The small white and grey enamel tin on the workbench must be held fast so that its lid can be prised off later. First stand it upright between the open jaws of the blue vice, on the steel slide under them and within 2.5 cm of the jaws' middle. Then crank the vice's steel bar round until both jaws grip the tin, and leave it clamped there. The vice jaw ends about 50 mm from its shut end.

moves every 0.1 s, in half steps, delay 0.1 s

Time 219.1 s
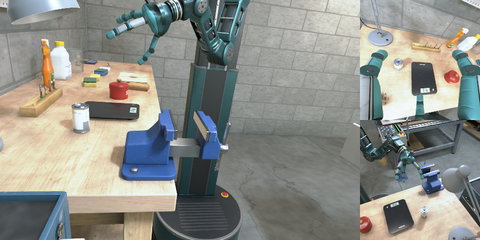C521 R459511438419558512523513596148t500416653i573542653m427542653e542517492

hold
R497504499499498498500t500506500i495497500m505497500
R494510496500496496500t500512500i490494500m510494500
R485518491499492492500t500511500i490494500m510494500
R476528487498488486500t500509500i491495500m509495500
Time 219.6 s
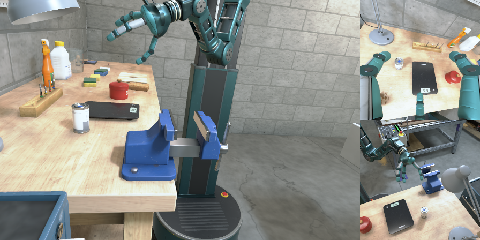C521 R458513437420560510522513597134t500425653i565538653m435537653e541517492

R471536485496486482500t500506500i491495500m509495500
R468540484495484480500t500505500i491495500m509495500
R468542484495482480500t500505500i491495500m509495500
R469540481497482479500t500507500i491495500m509495500
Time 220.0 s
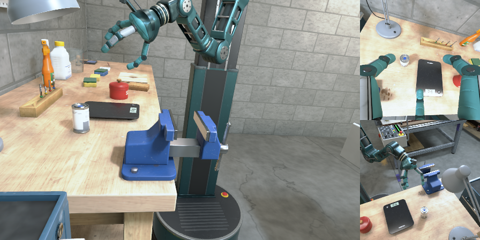C521 R452521434429570500513513598111t500433653i554531653m446531653e536516492

R469540481497482479500t500508500i490494500m510494500
R468540484495482480500t500508500i491495500m509495500
R468542484495484480500t500508500i496498500m504498500
R468540482495484480500t500508500i497498500m503498500
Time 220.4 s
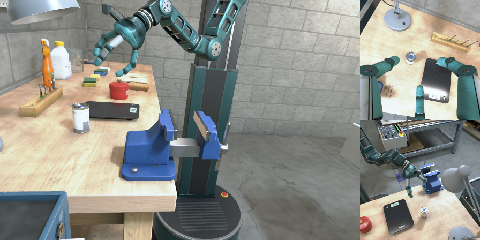C521 R445530430440580489502515599088t500443653i543525653m457525653e529514490

R468540482495482480500t500508500
R468540484495482480500t500501500i492496499m508496499
R470540483496484482500t500512498i480489495m520489495
R470538483496484482500t500504499i497498499m503498499
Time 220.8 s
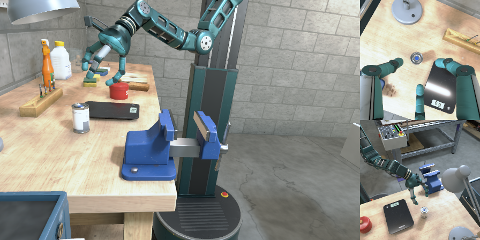C521 R439539426455587480492518598075t500450653i538522652m462522652e519509488

R476530487498486486500t500501500i507504501m493504501
R485520491498492490500t500496501
R494512496499496494500
R497504499t500499500
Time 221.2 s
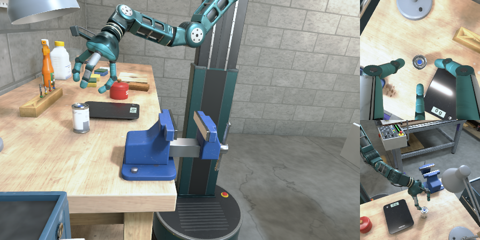C521 R434545423465590475486521597076t500453653i540523652m460523652e510503486

hold
hold
R497512497
R494528496t500503500i498499500m502499500
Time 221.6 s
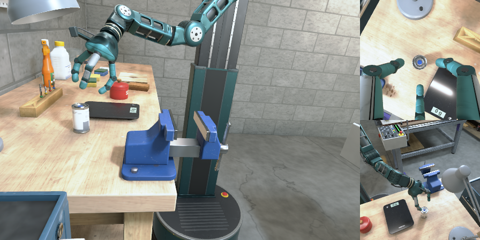C521 R434545423466591475486521597078t500453653i541524652m459524652e509502486

R490546492t500505500i496498500m504498500
R487560491t500505500i496497500m504497500
R489564490t500501500i499499500m501499500
R490556492t500505499i494496499m506496499
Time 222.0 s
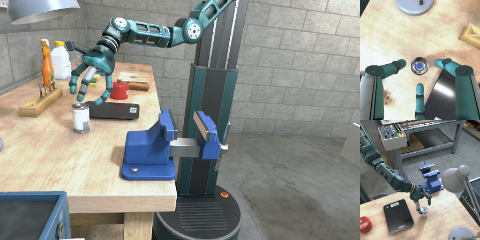C521 R432556421466591476486521597070t500457653i538522653m462522653e507500485

R493540494t500502500i498499500m502499500
R495524498t500505500i496498500m504498500
R499510498t500504500i496498500m504498500
R500502500t500505500
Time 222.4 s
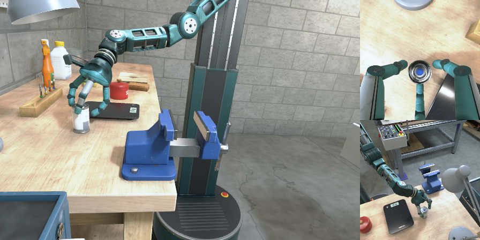C521 R430564420466591476486521597062t500462652i534520652m466520652e503496482

Rt500505500i496498500m504498500
Rt500505500i496498500m504498500
Rt500501500i496498500m504498500
Rt500499500i496498500m504498500
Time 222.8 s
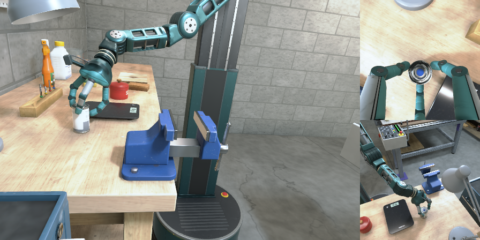C521 R431564420466591475486521597051t500467652i530517652m471517652e503495482

Rt500503499i497498499
Rt500510497i489494496m510494496
R502498499500498500500t500516495i482489492m518490492
R504490498500496500500t500517494i479488491m520488491
R505478498500494500500
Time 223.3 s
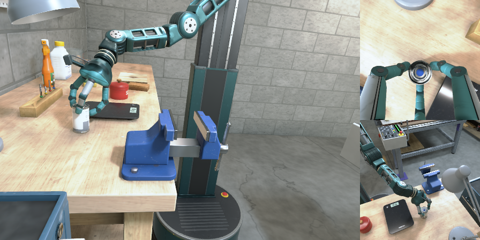C521 R431564420466591475485521597047t500468652i528516652m473516652e503495482

R515460495500490500500
R526444490502486499500
R543436483502482499500
R558436478502478499500
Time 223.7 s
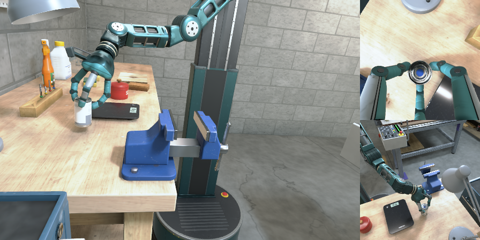C521 R434557419468591473479520596046t500468652i527516652m473515652e506498483

R573442471502476499500
R580446468504474498500
R585448466503474497500
R587448465501474497500
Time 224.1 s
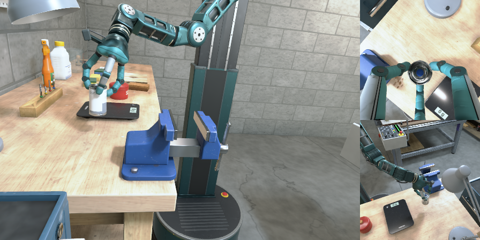C521 R448544413473592470462519591046t500468652i527516652m473515652e512503482

R587448465501474497500
R585448466504472498500
R587452465504472498500
R589458464501472497500
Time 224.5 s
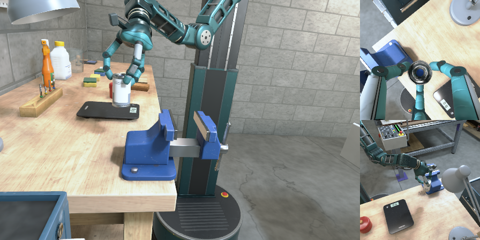C521 R467533405481592467446518582046t500468652i527516652m473515652e517504479

R591470463501472497500
R593482462504470498500
R595492461504470498500
R595498461503470497500
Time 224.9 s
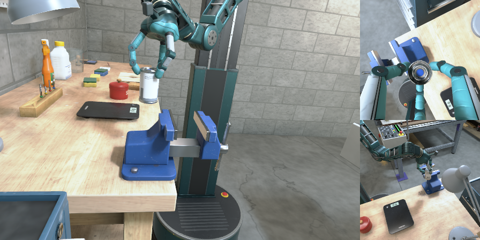C521 R487527397489593466430517569046t500468652i527516652m473515652e521504474

R590500466501472497500
R579500471501476497500
R556500479502482499500
R535500486502488499500
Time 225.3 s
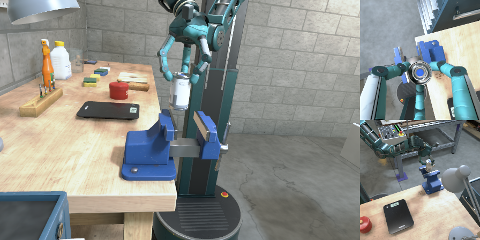C521 R506527389497594466417517554046t500468652i527516652m473515652e527503469

R516500493
R505498498499498498500
Ri480490492m519490492
hold
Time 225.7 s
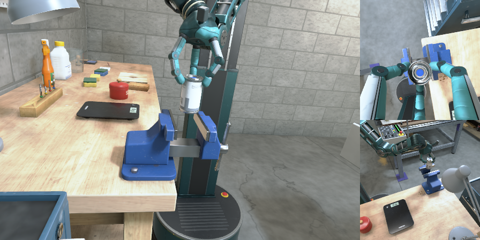C521 R511527387499594466415517549046t500468652i527516652m473515652e528502467

hold
R499508498494500501500
R497514497489500500500
R497512499491500500500
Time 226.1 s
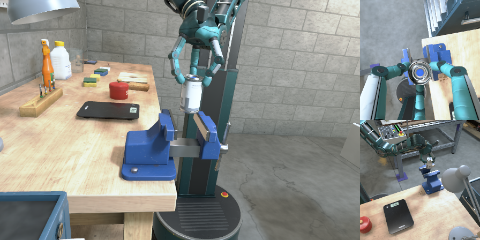C521 R511527387499594465415518549046t500468652i527516652m473515652e528503467

Ri480490492m519490491
Ri480490492m519490491
Ri480490492m519490492
Ri480490492m519490492
R501508502i480490492m519490492e501510502
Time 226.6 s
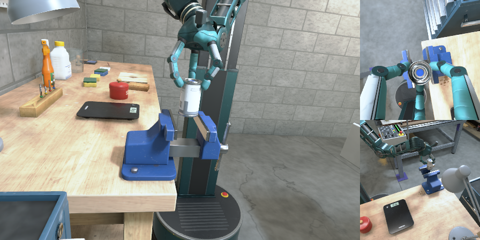C521 R510529387499592461415520548046t500468652i527516652m473515652e529504469

R501522502i480490492m519491492e501526502
R500540500i480490492m519491492e501540502
R500550500i480490492m519491492e503546501
R500552500i480490492m519491492e503546503
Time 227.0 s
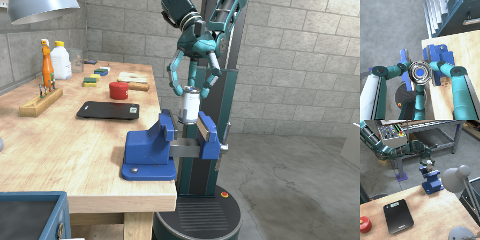C521 R510536387499592461415520548046t500468652i527516652m473515652e529509469

R500544500i480490492m519491492e501544502
R500540500i480490492m519491492e500544500
R500538500i480490492m520491492e500544500
R500528500i480490492m520491492e499540498
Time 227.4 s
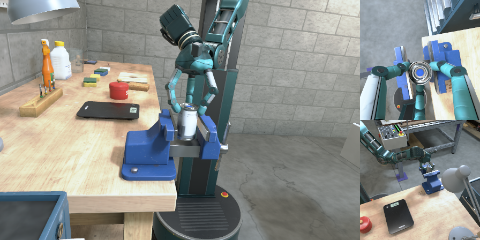C521 R510546387499592461415520548046t500468652i527516652m473515652e529519470

R500514500i480490492m520491492e499524498
Ri480490492m520491492
R501500502i480490492m520491492
Ri480490492m520491492
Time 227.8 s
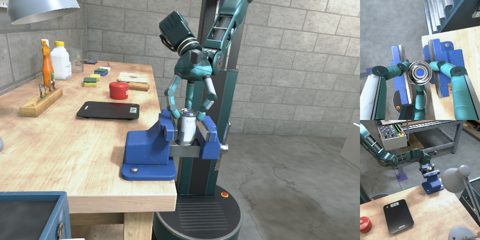C521 R510549387499592461415520548046t500468652i527516652m473515652e529524469

Ri480490492m520491491
Ri481491493m519491492
Rt500505499i490496498m510497497
Rt500478504i517511504m482512504
Rt500444496i547528498m453528498
Rt500433486i557533490m442533491
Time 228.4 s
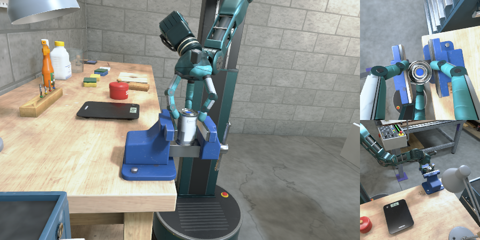C521 R510549387499592461415520548067t500456655i535520655m465520655e529524469

Rt500451483i543525486m457525487
Rt500475486i527516484m472516484
Rt500490493
hold
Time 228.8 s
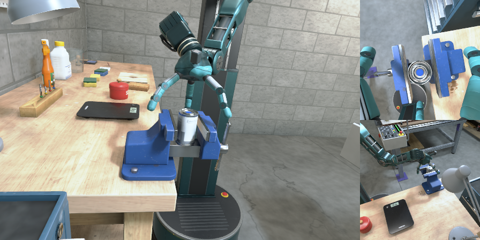C521 R510549387499592461415520548148t500399641i590552641m410552641e529524469

hold
R502500499t500499498
R508492503501500502500
R517482508500500504500
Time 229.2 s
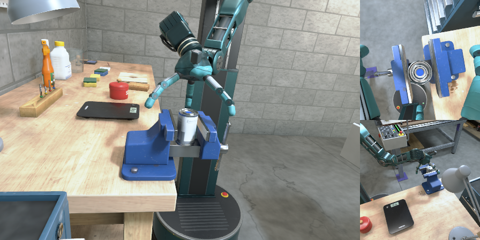C521 R511549387499592461415520548148t500392635i593554638m406554638e529524469

R533476516502502510500
R554476526506502517500
R575484534508500523500
R587494537511500528500
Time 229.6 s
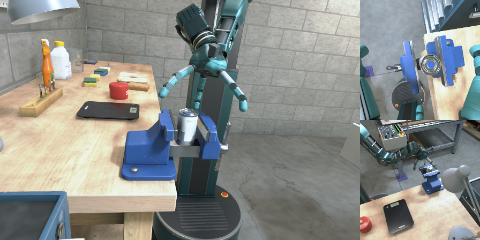C521 R519544391490593464414510549148t500392635i593554638m406554638e534526470

R586504535512502532500
R578508532512502532500
R566510529512502532500
R553510524512502532500
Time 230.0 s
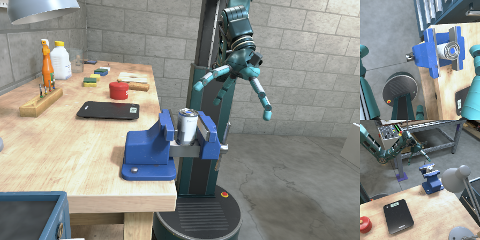C521 R536544398469591472414486550148t500392635i593554638m406554638e547531474

R549512522510502533500
R548512520511502534500
R548514520513500534500
R546516519512500532500
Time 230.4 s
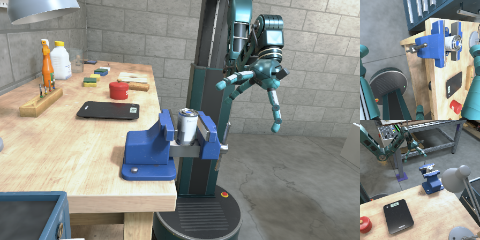C521 R546547403446582480422461549148t500392635i593554638m406554638e558533476

R540526519510502531500
R531540515508502527500
R519564509506500519500
R511584504506500513500
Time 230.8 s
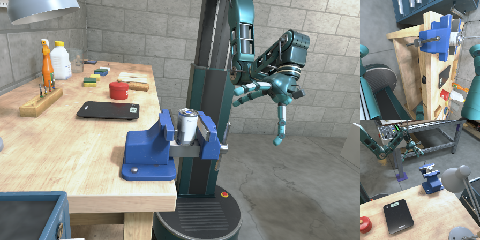C521 R554553407430570486433442546148t500392635i593554638m406554638e565533478

R503592503504500509500
R503588501501500508500
R500566500501500506500
R502542499
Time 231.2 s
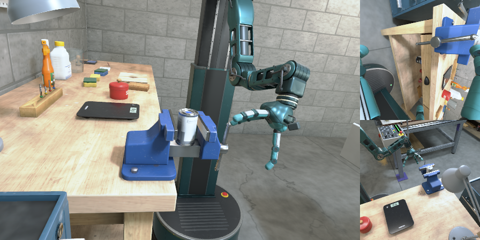C521 R554572407425565489438435545148t500392635i593554638m406554638e566535483

R500520500
R500508500
hold
hold
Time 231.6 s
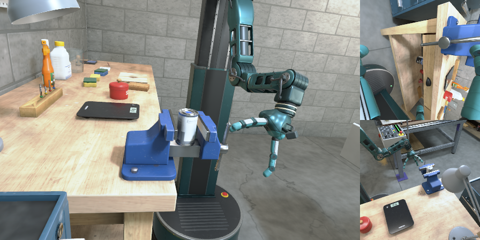C521 R554576407424564488438435544148t500392635i593554638m406554638e566535484

hold
R485500505
R468502508
R461502502
R465500492
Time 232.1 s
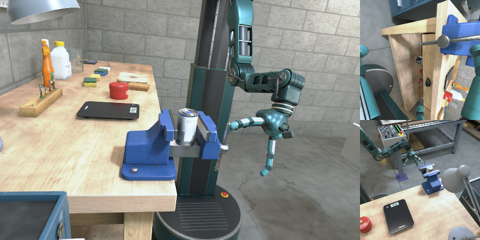C521 R551576408424564488438435544148t500392635i593554638m406554638e564536485

R480498480
R498500466
R507506448
R510520436
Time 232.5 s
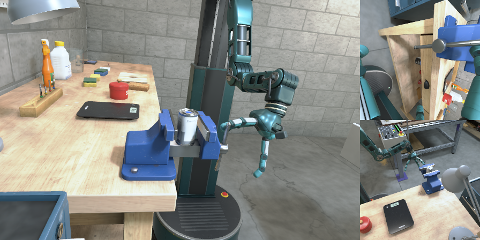C521 R547576404425565489438435545148t500392635i593554638m406554638e563535482

R512550429
R511578431i502501498
R506600460i502501499
R502608495
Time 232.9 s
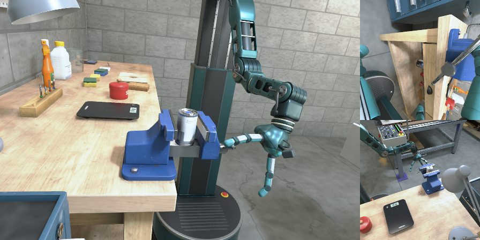C521 R548585391424564489439436546148t500391635i594554637m406554638e566529469

R496600539
R489582573
R484550600i496498503
R481514614504500498500i494497504
